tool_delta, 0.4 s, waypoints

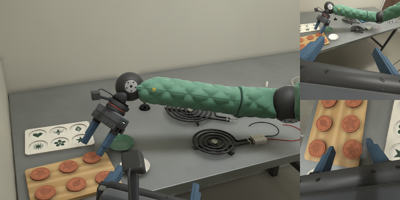R -165 643 904, -52 72 -46, -66 0 75, 71. L 12 384 443, 18 28 94, 97 11 -22, 110. Camera 702, 0 47 88, 100 -1 0

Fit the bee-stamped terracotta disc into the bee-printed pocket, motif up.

R486501524500501500500 L500499500500500500500
